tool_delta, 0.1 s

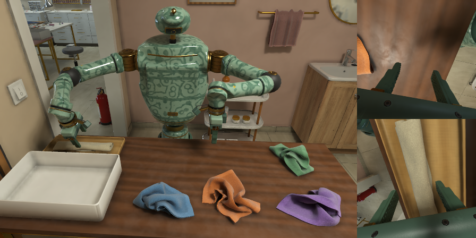R -443 608 859, 2 92 39, -5 39 -92, 73. L 153 586 834, 0 100 0, 7 0 100, 60. Base. Camera 686, 0 51 86, 100 0 0

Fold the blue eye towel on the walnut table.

R491493478486500500501 L500500500500500500500
